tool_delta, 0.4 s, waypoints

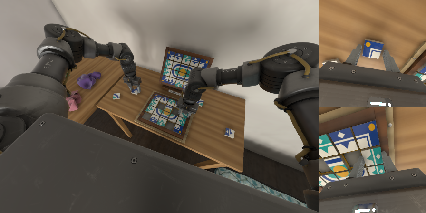R 155 596 322, 0 100 0, 91 0 -42, 47. L -184 606 533, 1 100 0, 94 -1 -33, 58. Base. Camera 1410, 0 85 53, 100 0 0

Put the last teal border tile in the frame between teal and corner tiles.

R499500502500500500511 L500500503501500500483 B500500500
